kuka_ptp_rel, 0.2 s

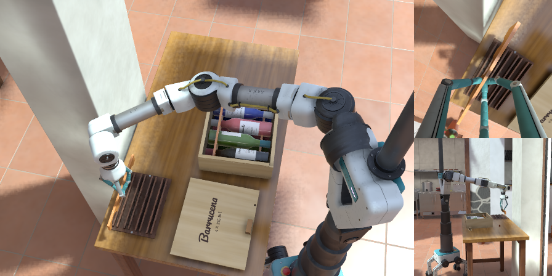R joints 75 37 -84 46 -97 79 33, 681 -319 97, 0 0 -100, -91 40 0, 2, tips 0 -8 198, 4 6 198, -3 6 198. Torso joints 475. Base. Camera 480 450 1611, -8 -52 -85, -98 19 -3

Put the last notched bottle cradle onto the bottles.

PTP_REL {A1 2.61, A2 1.18, A3 0.32, A4 2.32, A5 0.21, A6 3.02, A7 1.04}
GRIP(71.5)
